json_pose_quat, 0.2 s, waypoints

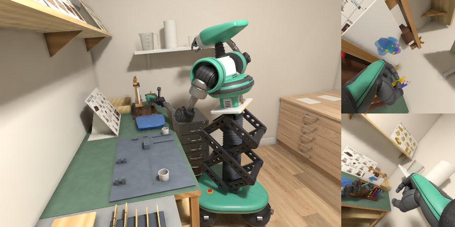R 363 -223 1244, 45 22 -86, 78 37 50, 9, tips 15 29 125, 15 64 126, 7 43 74, -10 40 66, -22 39 60. L 695 -27 907, 58 -81 4, -81 -58 1, 0, tips 17 -35 106, 19 -55 108, 6 -43 67, -10 -41 59, -21 -39 54. Base. Camera -416 1211 1315, 56 -75 -34, -82 -57 -8
{"right": {"position": [0.363, -0.223, 1.244], "rotation": [0.136, 0.516, 0.816, 0.221], "gripper": 0.009, "thumb": [0.015, 0.029, 0.125], "index": [0.015, 0.064, 0.126], "middle": [0.007, 0.043, 0.074], "ring": [-0.010, 0.040, 0.066], "little": [-0.022, 0.039, 0.060]}, "left": {"position": [0.695, -0.027, 0.907], "rotation": [0.332, 0.617, -0.314, 0.640], "gripper": 0.000, "thumb": [0.017, -0.035, 0.106], "index": [0.019, -0.055, 0.108], "middle": [0.006, -0.043, 0.067], "ring": [-0.010, -0.041, 0.059], "little": [-0.021, -0.039, 0.054]}, "base": [0.000, 0.000, 0.000]}

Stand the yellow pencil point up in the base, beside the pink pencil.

{"right": {"ring": [-0.011, 0.040, 0.066], "little": [-0.021, 0.038, 0.060]}, "left": {"position": [0.696, -0.027, 0.900], "rotation": [0.332, 0.617, -0.314, 0.641], "thumb": [0.018, -0.037, 0.105], "index": [0.019, -0.052, 0.106], "little": [-0.020, -0.039, 0.054]}}
